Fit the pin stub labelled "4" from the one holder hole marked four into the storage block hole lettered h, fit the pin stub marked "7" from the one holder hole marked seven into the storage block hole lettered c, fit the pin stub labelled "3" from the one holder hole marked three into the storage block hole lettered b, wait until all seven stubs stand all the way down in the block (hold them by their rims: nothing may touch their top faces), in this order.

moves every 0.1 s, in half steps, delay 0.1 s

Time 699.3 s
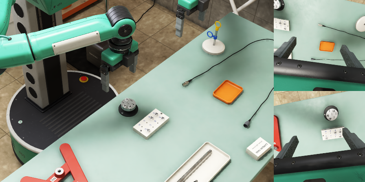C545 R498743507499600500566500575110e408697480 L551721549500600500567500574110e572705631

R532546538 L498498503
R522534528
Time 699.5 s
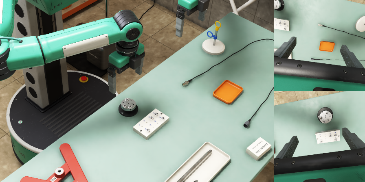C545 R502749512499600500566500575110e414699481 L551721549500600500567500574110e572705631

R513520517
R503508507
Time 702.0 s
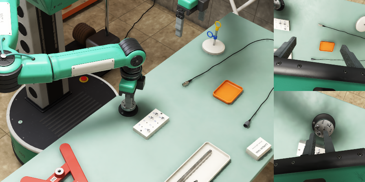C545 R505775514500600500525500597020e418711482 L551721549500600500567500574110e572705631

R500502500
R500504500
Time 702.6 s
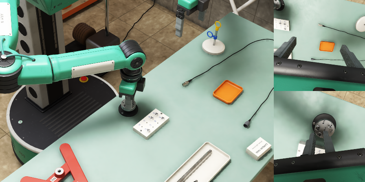C545 R506776513500600500525500597020e418712482 L551721549500600500567500574110e572705631

hold
R500502503
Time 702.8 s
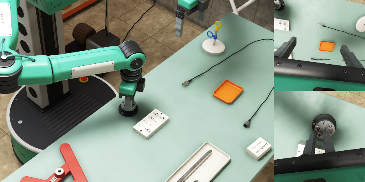C545 R505777513500600500525500597020e418712482 L551721549500600500567500574110e572705631

R500502503
R499502502
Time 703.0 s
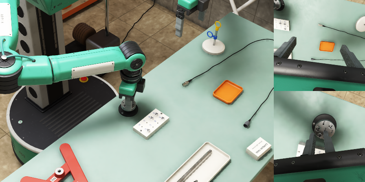C545 R506777513500600500525500597020e418713482 L551721549500600500567500574110e572705631

R499502502
R499502502
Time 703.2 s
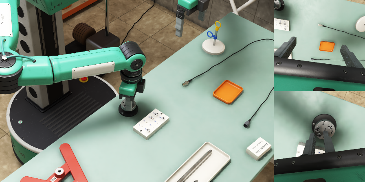C545 R506778513500600500525500597020e418713482 L551721549500600500567500574110e572705631

R499502502
R499498502
hold
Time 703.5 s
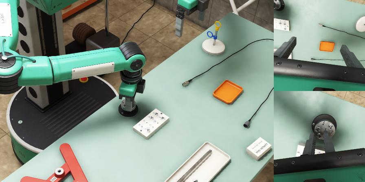C545 R506778513500600500525500597020e418713482 L551721549500600500567500574110e572705631

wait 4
R499498502500500500480
hold
hold
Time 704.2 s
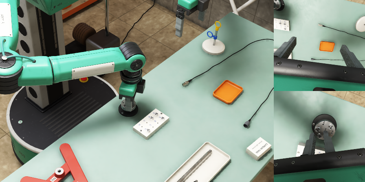C545 R506778513500600500525500597020e418713482 L551721549500600500567500574110e572705631

hold
R499496502
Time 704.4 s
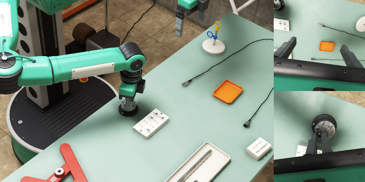C545 R506778513500600500525500597011e418713482 L551721549500600500567500574110e572705631

R499492502
R499488502
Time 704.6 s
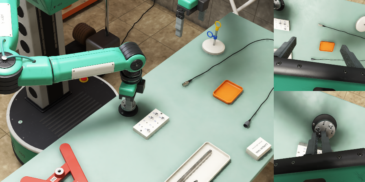C545 R506778513500600500525500597010e418713482 L551721549500600500567500574110e572705631

R498484503
R501480498500504500500
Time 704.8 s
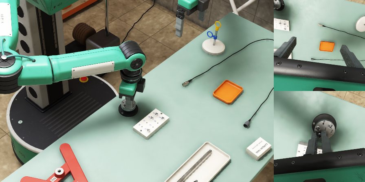C545 R506777513500600500525500597011e418712482 L551721549500600500567500574110e572705631

R506480492500514500500
R511482481500522500500
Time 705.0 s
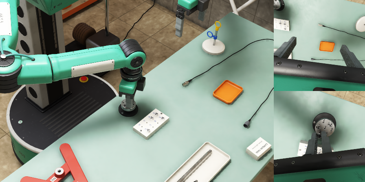C545 R506774512500600500528500596011e418712482 L551721549500600500567500574110e572705631

R517486466500526500500
R525492452500526500500
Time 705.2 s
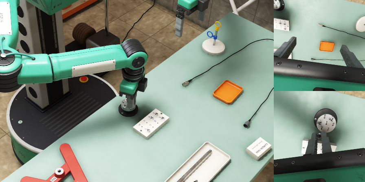C545 R507773510500600500537500593011e418711482 L551721549500600500567500574110e572705631

R529500442498524499500
R528508444498524499500
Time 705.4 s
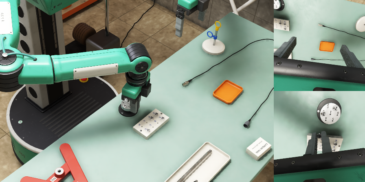C545 R511772504500600500546500589011e419711482 L551721549500600500567500574110e572705631

R523514455498524499500
R515518469498524499500
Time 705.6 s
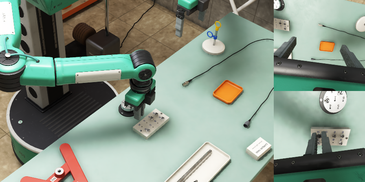C545 R514774497500600500554500584011e421711483 L551721549500600500567500574110e572705631

R507516483498526499500
R504512495500520500500
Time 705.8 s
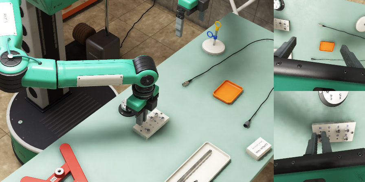C545 R515776494500600500562500579011e422712483 L551721549500600500567500574110e572705631

R502504501500510500500
hold
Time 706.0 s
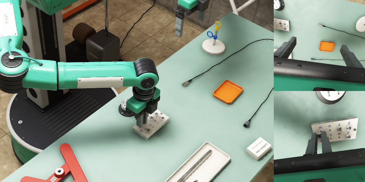C545 R516777494500600500567500575011e423713484 L551721549500600500567500574110e572705631

hold
R500500507
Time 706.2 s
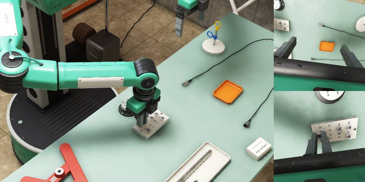C545 R516777494500600500567500574011e423713484 L551721549500600500567500574110e572705631

R500504510
R500506507
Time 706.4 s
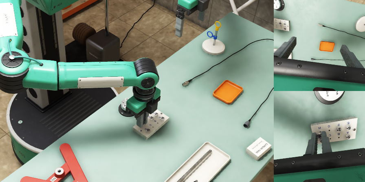C545 R516778495500600500567500574011e423713484 L551721549500600500567500574110e572705631

R499506504
R499506502
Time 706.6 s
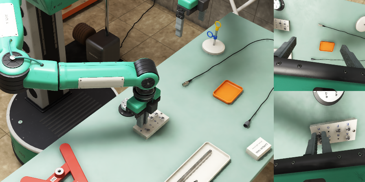C545 R516779495500600500567500574011e423714484 L551721549500600500567500574110e572705631

R499506502
R499504502
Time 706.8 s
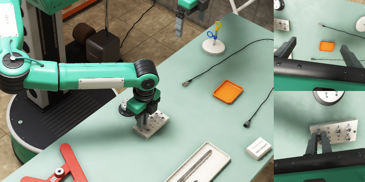C545 R516779495500600500567500574011e423714484 L551721549500600500567500574110e572705631

R499502502
hold
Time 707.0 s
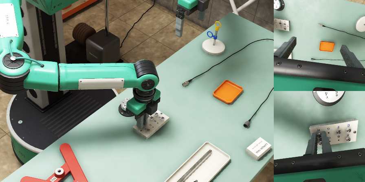C545 R516780495500600500567500574011e423714484 L551721549500600500567500574110e572705631

hold
R499498502
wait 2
R499500502
R499502502
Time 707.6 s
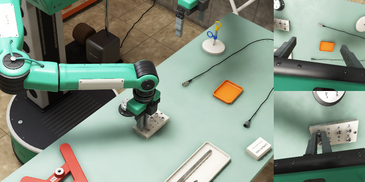C545 R516780495500600500567500574011e423715484 L551721549500600500567500574110e572705631

R499504502
hold
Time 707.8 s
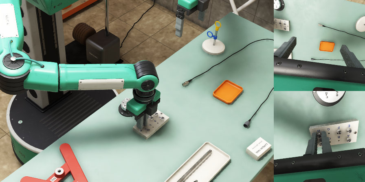C545 R516781495500600500567500574011e423715484 L551721549500600500567500574110e572705631

R499500502
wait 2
R499500502500500500515
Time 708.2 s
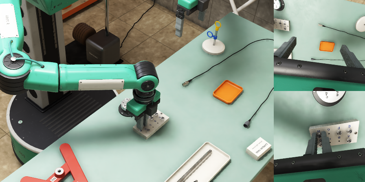C545 R516781495500600500567500574011e423715484 L551721549500600500567500574110e572705631

R499500502500500500509
hold
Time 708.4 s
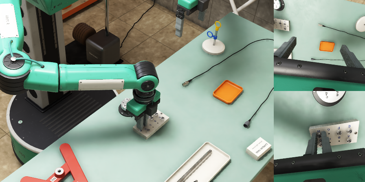C545 R516781495500600500567500574011e423715484 L551721549500600500567500574110e572705631

hold
R499494502
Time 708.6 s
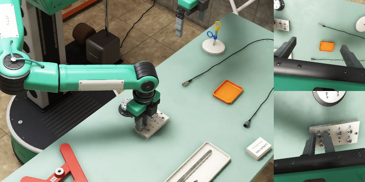C545 R516782495500600500567500574020e423715484 L551721549500600500567500574110e572705631

R499490502
R500486503
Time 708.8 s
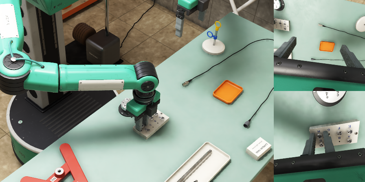C545 R516781495500600500567500574020e423715484 L551721549500600500567500574110e572705631

R500482503
R497478508500506500500
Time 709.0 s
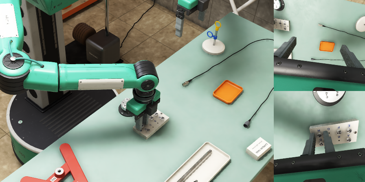C545 R516780495500600500567500574020e423714484 L551721549500600500567500574110e572705631

R492476514500518500500
R485476531500524500500
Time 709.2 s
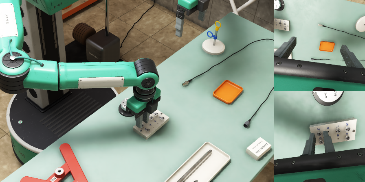C545 R516778495500600500568500573020e423714484 L551721549500600500567500574110e572705631

R477478550500526500500
R469484567500528500500
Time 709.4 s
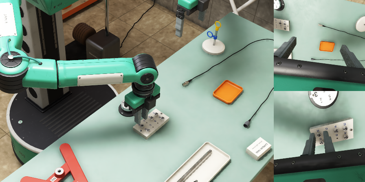C545 R514775498500600500575500566020e422713483 L551721549500600500567500574110e572705631

R463490579501528498500
R463496579501526498500
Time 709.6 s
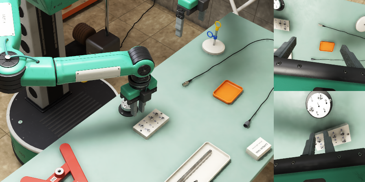C545 R511774505500600500581500558020e420713483 L551721549500600500567500574110e572705631

R470502565500526500500
R478506548500528500500e502504501
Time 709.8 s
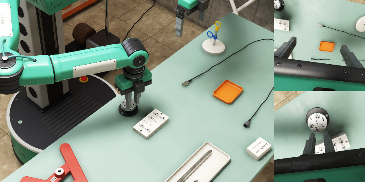C545 R507773514501600500587500549020e418714483 L551721549500600500567500574110e572705631

R485510531502528501500
R492506519502520501500
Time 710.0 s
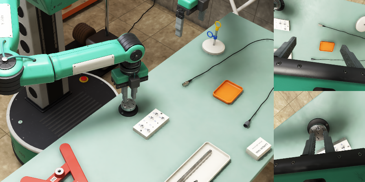C545 R504774519500600499592500540020e418714483 L551721549500600500567500574110e572705631

R496504509
R498500503500502500500
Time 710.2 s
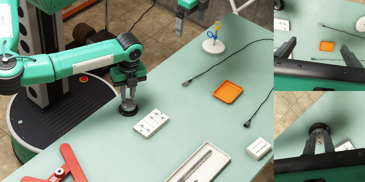C545 R503775521500600500595500532020e418715483 L551721549500600500567500574110e572705631

R499498502
hold
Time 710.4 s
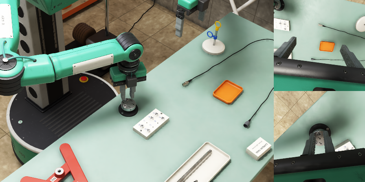C545 R503775521500600500595500531020e418715483 L551721549500600500567500574110e572705631

R499500502
R497504500
R496508499
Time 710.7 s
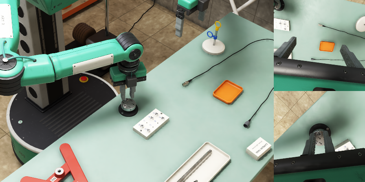C545 R503775521500600500595500531020e418715483 L551721549500600500567500574110e572705631

R497508500
R499506502
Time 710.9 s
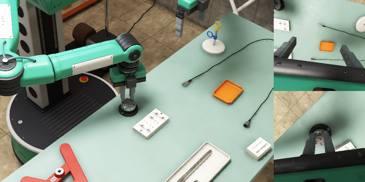C545 R503776521500600500595500531020e418715483 L551721549500600500567500574110e572705631

R500506503
R499504502
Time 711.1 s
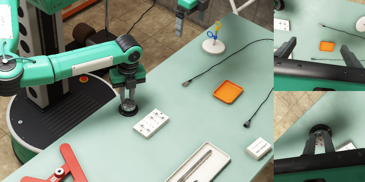C545 R503777521500600500595500531020e418716483 L551721549500600500567500574110e572705631

R499502502
R499502502
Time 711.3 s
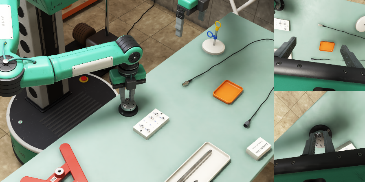C545 R503778521500600500595500531020e418716483 L551721549500600500567500574110e572705631

hold
R499498502
hold
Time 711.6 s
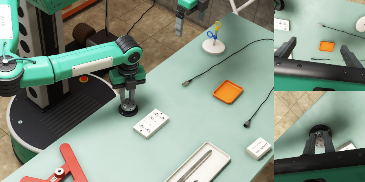C545 R503778521500600500595500531020e418716483 L551721549500600500567500574110e572705631

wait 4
R499498502500500500480
hold
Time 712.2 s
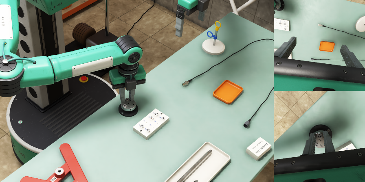C545 R503778521500600500595500531020e418716483 L551721549500600500567500574110e572705631

hold
hold
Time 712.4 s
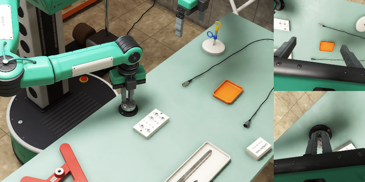C545 R503778521500600500595500531011e418716483 L551721549500600500567500574110e572705631

R499498502
R499494502
R499488502
R499482502
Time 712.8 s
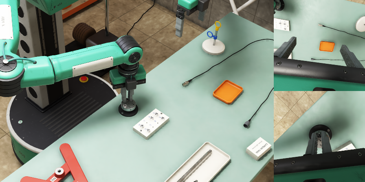C545 R503778521499600500595500531011e418716483 L551721549500600500567500574110e572705631

R500474500498502499500
R506474492498510499500
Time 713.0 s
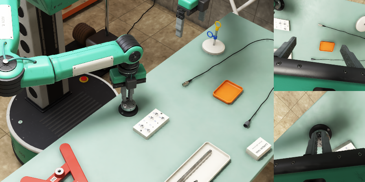C545 R503776521500600500595500531011e418716483 L551721549500600500567500574110e572705631

R517482480500518500500
R530488465500522500500
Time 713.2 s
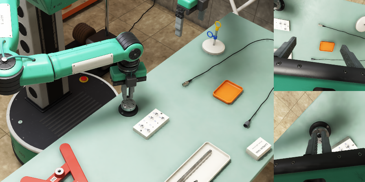C545 R504774520500600500597500526011e418714483 L551721549500600500567500574110e572705631

R538490454500522500500
R545494444500520500500
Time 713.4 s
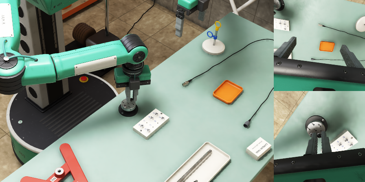C545 R508773515499600500598501518010e420714483 L551721549500600500567500574110e572705631

R550498437498520499500
R551502436498520499500
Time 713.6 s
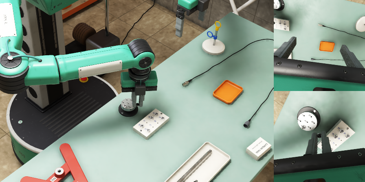C545 R513772508499600500600501510010e422714484 L551721549500600500567500574110e572705631

R548508441498520499500
R539512449498520499500
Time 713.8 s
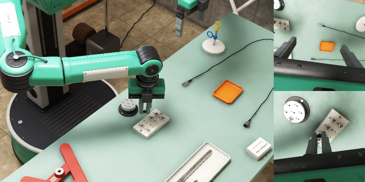C545 R519773501499600500600501502010e426714485 L551721549500600500567500574110e572705631

R530514462498520499500
R518516478498522499500
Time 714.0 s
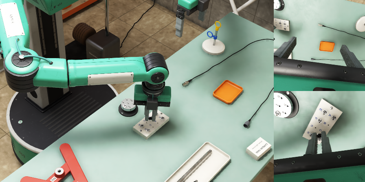C545 R523775496499600500600501494010e430714486 L551721549500600500567500574110e572705631

R507514490498518499500
R502506497498510499500
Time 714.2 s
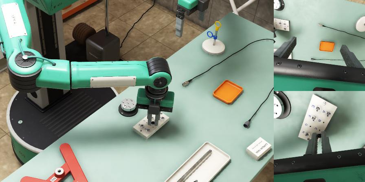C545 R525777494499600500599501486010e431715487 L551721549500600500567500574110e572705631

hold
hold
